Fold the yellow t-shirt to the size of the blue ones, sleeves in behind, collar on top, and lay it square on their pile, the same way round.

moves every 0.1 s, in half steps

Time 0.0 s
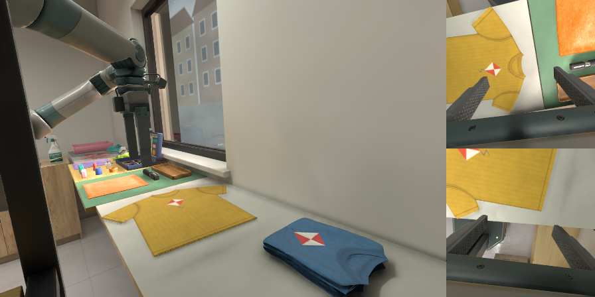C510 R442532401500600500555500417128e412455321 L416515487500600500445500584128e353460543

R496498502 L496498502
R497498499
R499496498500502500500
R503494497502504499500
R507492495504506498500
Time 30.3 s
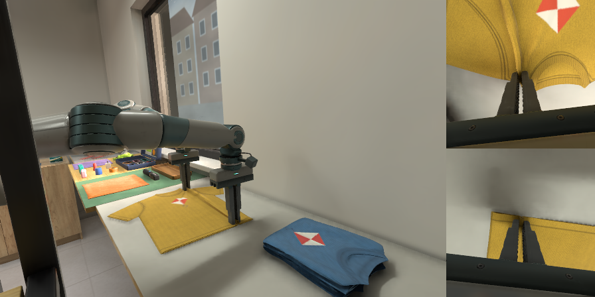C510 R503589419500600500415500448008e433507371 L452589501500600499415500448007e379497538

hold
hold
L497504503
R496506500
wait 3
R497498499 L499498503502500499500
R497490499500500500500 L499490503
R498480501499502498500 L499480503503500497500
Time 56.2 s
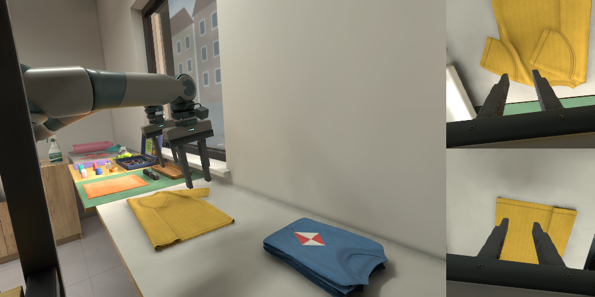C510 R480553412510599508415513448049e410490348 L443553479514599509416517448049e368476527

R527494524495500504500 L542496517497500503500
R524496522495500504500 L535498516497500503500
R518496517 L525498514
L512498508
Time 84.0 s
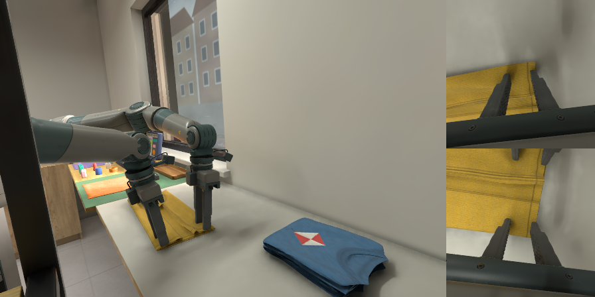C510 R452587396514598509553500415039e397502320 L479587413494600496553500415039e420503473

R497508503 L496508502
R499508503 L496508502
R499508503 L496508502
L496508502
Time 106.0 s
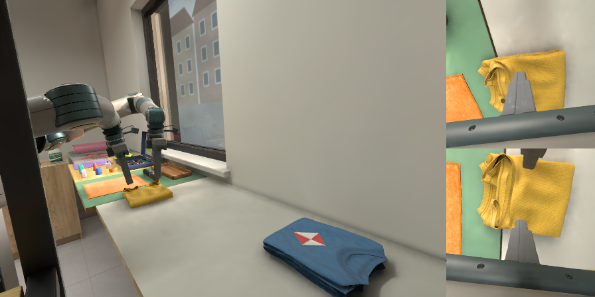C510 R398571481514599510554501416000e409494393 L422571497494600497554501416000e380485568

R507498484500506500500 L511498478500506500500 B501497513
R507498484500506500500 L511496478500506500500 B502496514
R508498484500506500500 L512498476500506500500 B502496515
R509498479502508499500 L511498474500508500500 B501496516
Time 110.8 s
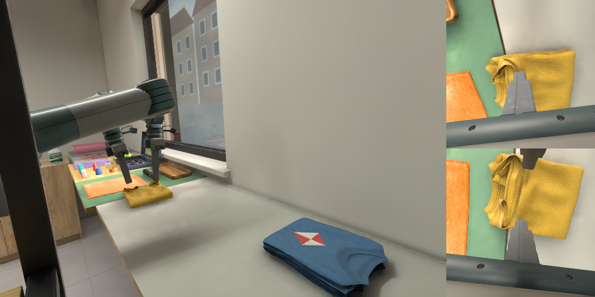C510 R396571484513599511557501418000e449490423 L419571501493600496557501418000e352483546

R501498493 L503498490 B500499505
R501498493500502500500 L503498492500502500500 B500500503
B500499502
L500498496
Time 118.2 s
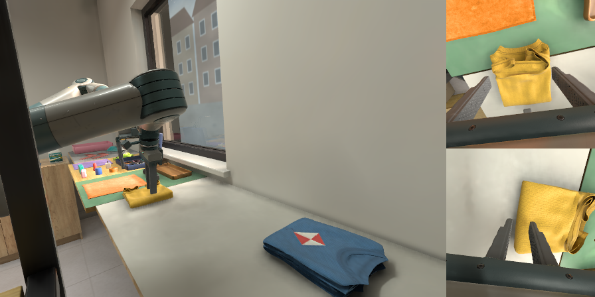C510 R425576466488598517446479582033e464492378 L400559504509598485585500553121e323465554

R497524499
R498526501
R497528499
R498528501
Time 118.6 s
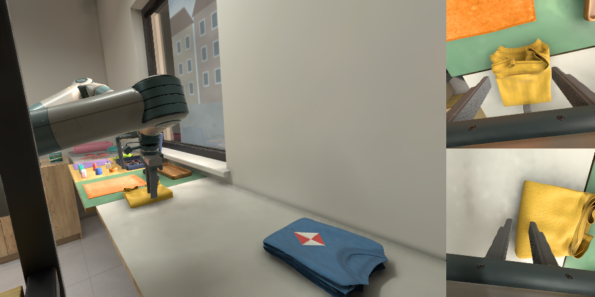C510 R425580466488598517446479582033e465495379 L400559504509598485585500553121e323465554

R497528499
R497526499
R497520499
R497516499
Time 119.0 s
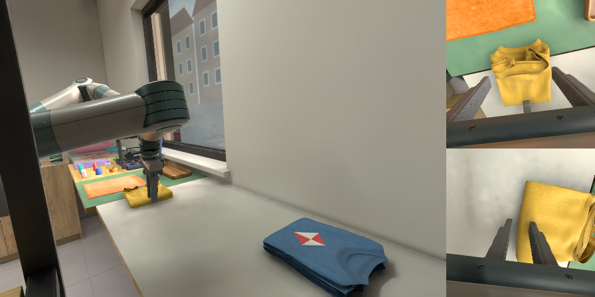C510 R425585466488598517446479582033e465497379 L400559504509598485585500553121e323465554

hold
hold
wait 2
R498502501
R498508501
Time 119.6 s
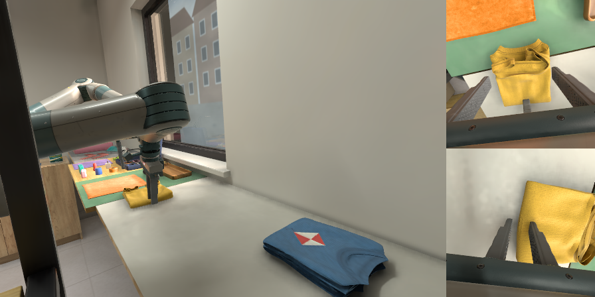C510 R425586466488598517446479582033e466498380 L400559504509598485585500553121e323465554

R498510501
R497510499
R497506499
R497504499
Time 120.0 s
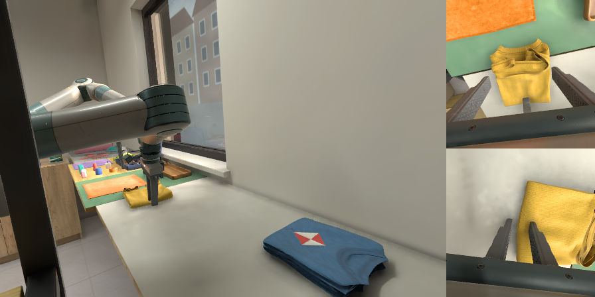C510 R425587466488598517446479582033e466500380 L400559504509598485585500553121e323465554

R498504501
hold
R498502501500500500497
R497502503
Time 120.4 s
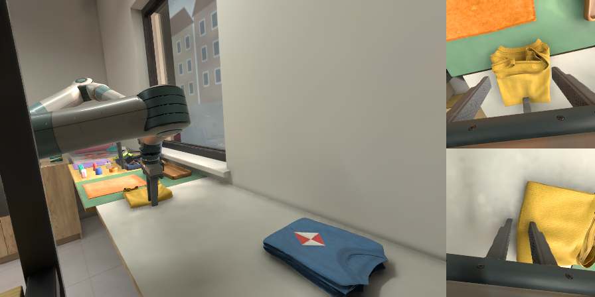C510 R424588466488598517446479582030e466500380 L400559504509598485585500553121e323465554

R495500504500500500496
hold
R493500505500500500496
R493500505
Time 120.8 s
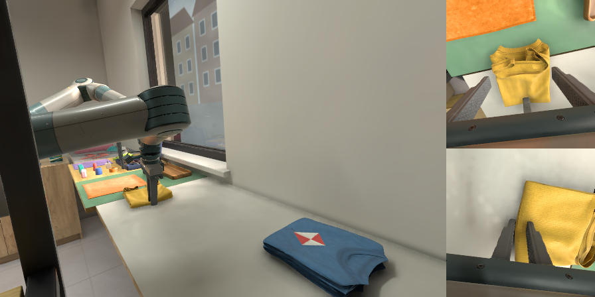C510 R424588467488598517446479582023e466500381 L400559504509598485585500553121e323465554

R495500504500500500494
R495500504
R495500504500500500496
R495500504
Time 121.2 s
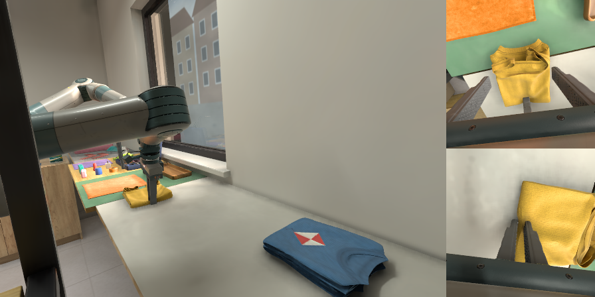C510 R424588468488598517446479582014e466500382 L400559504509598485585500553121e323465554

R495500504499500498496
R495500504
R495502504500500500495
R495502504500500500495
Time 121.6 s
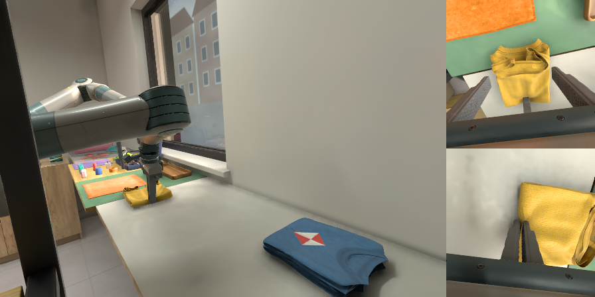C510 R423588469488598517446479582006e465500383 L400559504509598485585500553121e323465554

R495502504
hold
hold
hold
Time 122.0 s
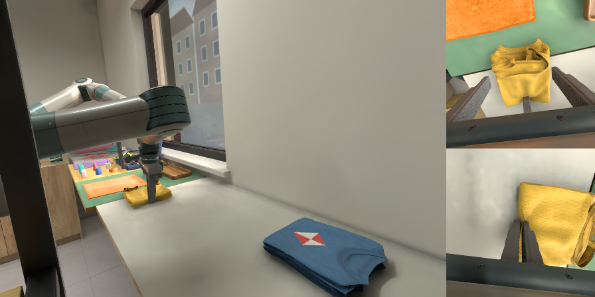C510 R423588470488598517446479582006e465500384 L400559504509598485585500553121e323465554

R497502499
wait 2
L503502490
L509508481
L516514470499500498500
L520520464497500499500
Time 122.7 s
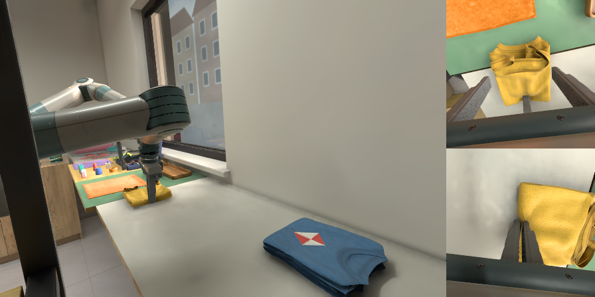C510 R423588470488598517446479582006e465500384 L402560502510598485584500554121e326465552

L523526460497500497500
L525532460497500497500
L523536460497500497500
L522540463497500497500
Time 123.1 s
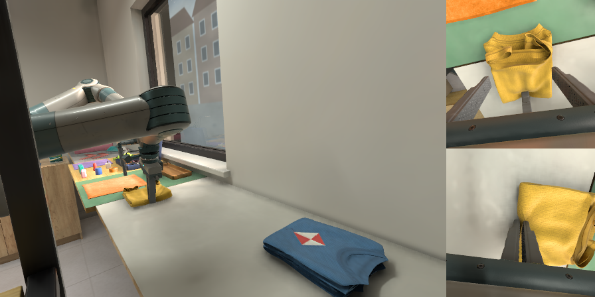C510 R423588470488598517446479582006e465500384 L405565496511598484585500553121e333467550

L516544472497500497500
L512548478497500497500
L507550484
L504552490
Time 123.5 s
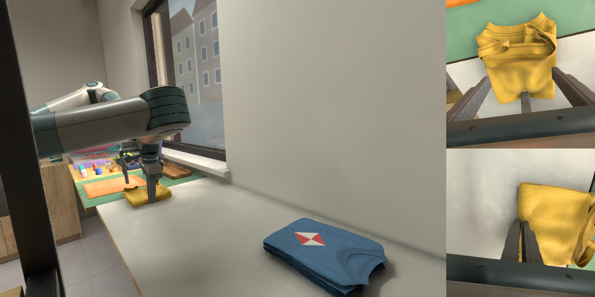C510 R423588470488598517446479582006e465500384 L408573491512598482585500553121e338471549

L503550492
L502546495
L500540496
L499534498
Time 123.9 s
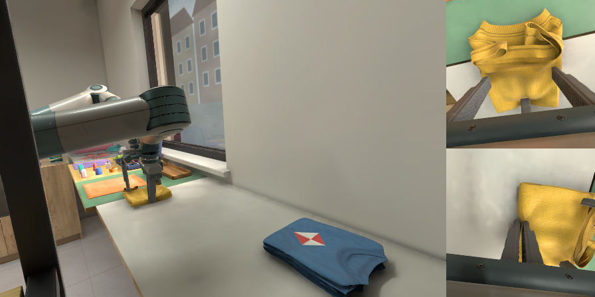C510 R423588470488598517446479582006e465500384 L409580490512598482585500553121e342476549

L493524505
L490512513
L485502517
L484500519
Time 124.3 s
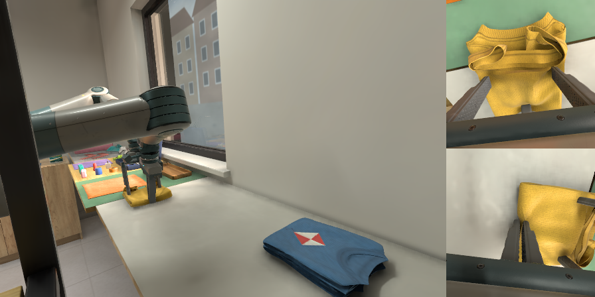C510 R423588470488598517446479582006e465500384 L408584492512598482584500553121e341477550

L484500519
L485502521
L485502521
L484502519
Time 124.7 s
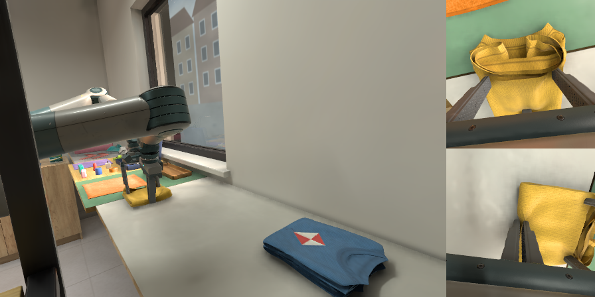C510 R423588470488598517446479582006e465500384 L406585495512598481584500554120e338478553

L484502519
L484502519
L485502521
L483502522e482502509
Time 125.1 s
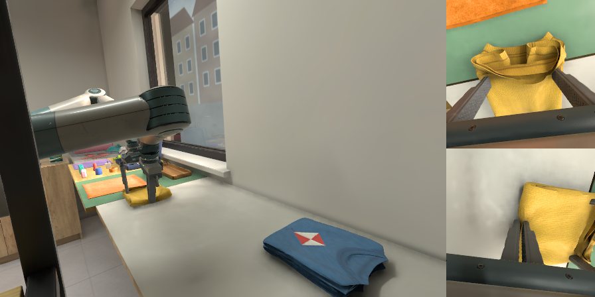C510 R423588470488598517446479582006e465500384 L404585498512597481585500553120e335479555

L483502522
L483502522
L485502521
L485502521
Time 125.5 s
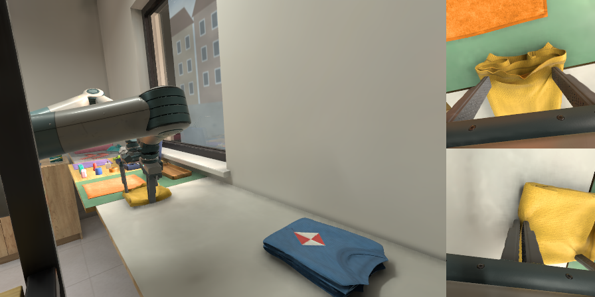C510 R422588470488598517446479582006e465500384 L401586502512597481584500553120e331479556

L483502522
L482500520
L482500520
L483500522
